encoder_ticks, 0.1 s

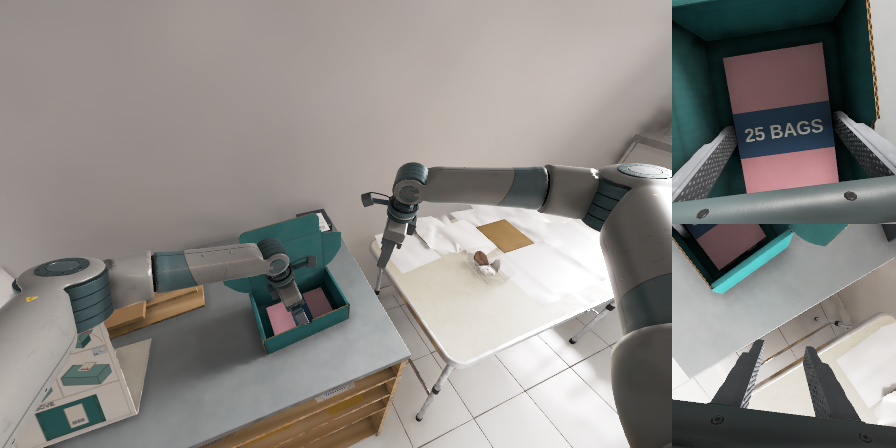R joints 89 52 -98 108 80 -74 -1, 619 -284 180, 16 5 -98, 84 -53 11, 49. L joints 75 14 -103 84 77 -62 -5, 610 -29 17, 4 -17 -98, -98 -20 0, 119. Torso joints 782. Base. Camera 140 -23 719, 76 -19 -63, -25 -97 0
3062,2637,930,3276,2960,1208,2041,49,2901,2212,881,3009,2926,1338,1994,119,782,0,0,2048

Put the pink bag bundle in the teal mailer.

3062,2637,930,3277,2959,1208,2041,49,2930,2219,884,3035,2947,1322,2005,119,782,0,0,2048
